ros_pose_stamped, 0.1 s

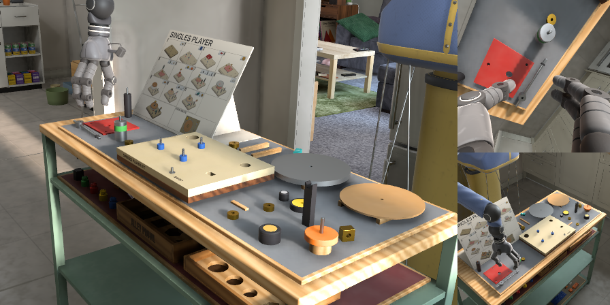R 841 -626 108, 15 8 -99, 87 47 17, 71, tips 0 -47 176, 15 46 178, -15 46 178. Base. Camera 1512 808 500, -60 -73 -33, -78 62 3
pose: {position: {x: 0.8405, y: -0.6257, z: 0.1076}, orientation: {x: 0.510, y: 0.856, z: 0.073, w: 0.046}}
gripper: {position: 0.0708}
thumb: {thumb_x: 0.0000, thumb_y: -0.0473, thumb_z: 0.1762}
index: {index_x: 0.0152, index_y: 0.0458, index_z: 0.1777}
middle: {middle_x: -0.0152, middle_y: 0.0462, middle_z: 0.1778}
base: {forward: 0.0000, left: 0.0000, turn_left: 0.000}

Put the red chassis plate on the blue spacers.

pose: {position: {x: 0.8416, y: -0.6370, z: 0.1045}, orientation: {x: 0.579, y: 0.810, z: 0.072, w: 0.056}}
gripper: {position: 0.0713}
thumb: {thumb_x: 0.0000, thumb_y: -0.0476, thumb_z: 0.1762}
index: {index_x: 0.0152, index_y: 0.0462, index_z: 0.1778}
middle: {middle_x: -0.0152, middle_y: 0.0470, middle_z: 0.1778}
